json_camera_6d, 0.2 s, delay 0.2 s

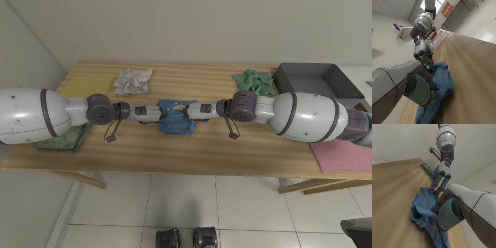R 25 -26 654, -24 17 96, -95 -22 -20, 2, tips 19 43 154, 30 65 156, 5 67 155. L -118 -16 650, 23 17 96, -96 22 19, 0, tips 18 -46 153, 31 -62 155, 5 -63 155. Base. Head -5 57. Camera 1385, 0 -54 -84
{"right": {"position": [0.025, -0.026, 0.654], "rotation": [-0.180, 0.960, -0.212, -0.954, -0.223, -0.201], "gripper": 0.002, "thumb": [0.019, 0.043, 0.154], "index": [0.030, 0.065, 0.156], "middle": [0.005, 0.067, 0.155]}, "left": {"position": [-0.118, -0.016, 0.650], "rotation": [0.178, 0.960, -0.216, -0.956, 0.221, 0.195], "gripper": 0.000, "thumb": [0.018, -0.046, 0.153], "index": [0.031, -0.062, 0.155], "middle": [0.005, -0.063, 0.155]}, "base": [0.000, 0.000, 0.000], "head": [-0.080, 1.000]}

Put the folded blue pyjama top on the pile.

{"right": {"position": [0.024, -0.040, 0.638], "rotation": [-0.181, 0.960, -0.213, -0.954, -0.224, -0.201], "gripper": 0.000, "thumb": [0.022, 0.060, 0.149], "index": [0.029, 0.054, 0.151], "middle": [0.006, 0.060, 0.152]}, "left": {"position": [-0.118, -0.030, 0.633], "rotation": [0.178, 0.960, -0.216, -0.955, 0.221, 0.195], "gripper": 0.000, "thumb": [0.022, -0.062, 0.149], "index": [0.029, -0.051, 0.150], "middle": [0.006, -0.057, 0.152]}, "base": [0.000, 0.000, 0.000], "head": [-0.077, 1.000]}
